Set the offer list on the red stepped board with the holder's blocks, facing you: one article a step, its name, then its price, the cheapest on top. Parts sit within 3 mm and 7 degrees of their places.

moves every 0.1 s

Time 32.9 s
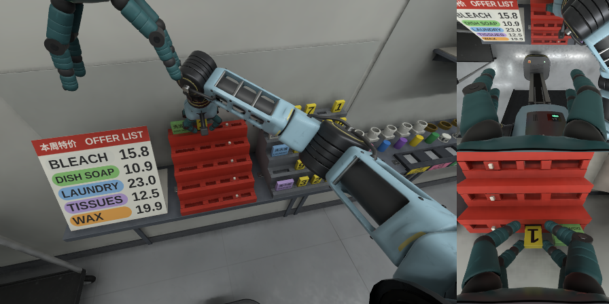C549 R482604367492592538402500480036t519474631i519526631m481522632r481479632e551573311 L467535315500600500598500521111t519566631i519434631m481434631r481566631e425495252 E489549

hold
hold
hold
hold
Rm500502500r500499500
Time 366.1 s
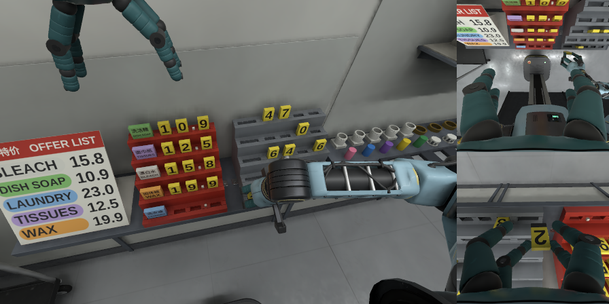C549 R521627317493592538402500480059t518462631i519537631m481535631r481491632e604575293 L467535315500600500598500521111t519566631i519434631m481434631r481566631e425495252 E489549

R427499483
R427499483
R427500483
R428500483
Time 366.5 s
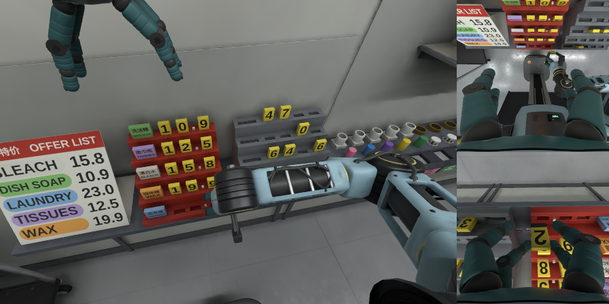C549 R498627312493592538402501480059t518462631i519537631m481535631r481491632e580584304 L467535315500600500598500521111t519566631i519434631m481434631r481566631e426495252 E489549

R428500483e425508511
R429501485
R436506493
R444512502
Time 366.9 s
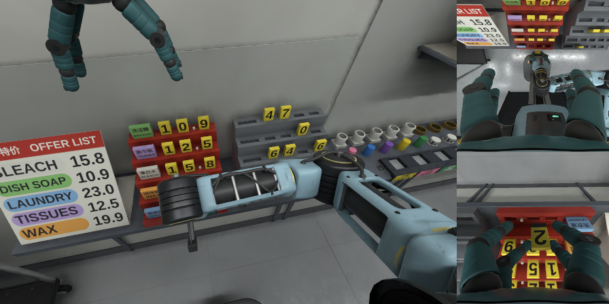C549 R479628309493592538402501480059t518462631i519537631m481535631r481491632e556586306 L467535315500600500598500521111t519566631i519434631m481434631r481566631e426495253 E489549

R461520510
R476525514
R490524512
R497519508
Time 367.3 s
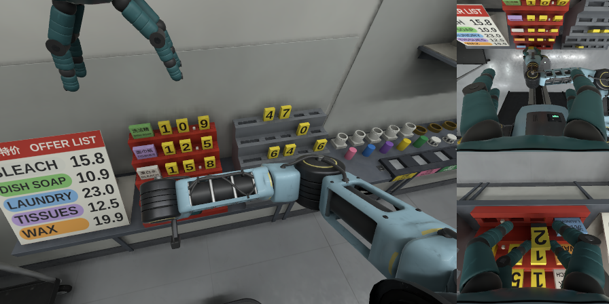C549 R468635313493592538402501480059t518462631i519537631m481535631r481491632e547588304 L467535315500600500598500521111t519566631i519434631m481434631r481566631e426495252 E489549

R500512504
hold
hold
R501501499
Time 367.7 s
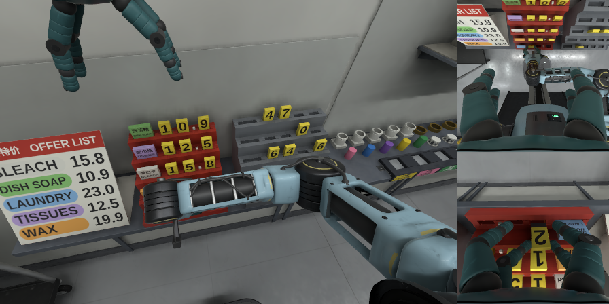C549 R468638313492592538402500480059t518462631i519537631m481535631r481491632e547588304 L467535315500600500598500521111t519566631i519434631m481434631r481566631e426495252 E489549

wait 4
R501500500
R502500500
hold
hold
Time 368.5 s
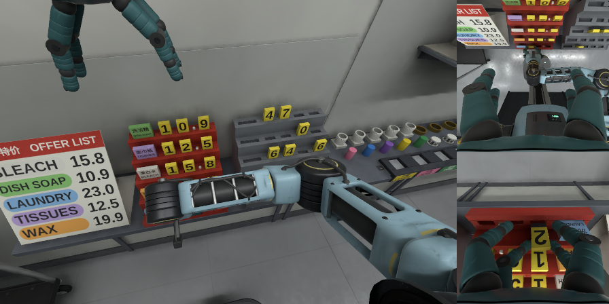C549 R468638314492592538402500480059t518462631i519537631m481535631r481491632e548589304 L467535315500600500598500521111t519566631i519434631m481434631r481566631e426495252 E489549

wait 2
R500500499
R500501499
R500504499
R500505499
